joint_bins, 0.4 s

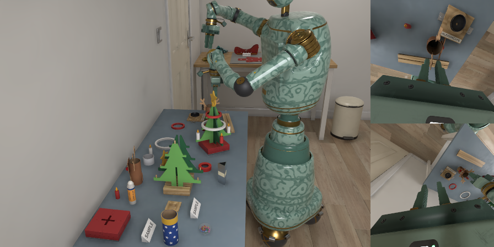R joints 127 71 -99 124 142 -112 61, 401 -299 1123, 15 8 -99, -49 87 -1, 24. L joints 63 5 -68 96 107 -137 -58, 413 -31 902, 2 -1 -100, -15 -99 1, 16. Torso joints 324. Base. Camera 727 1619 1484, -8 -91 -40, -99 11 -4

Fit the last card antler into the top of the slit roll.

128 128 128 128 128 128 128 56 172 135 117 152 184 124 167 36 128 128 128 128
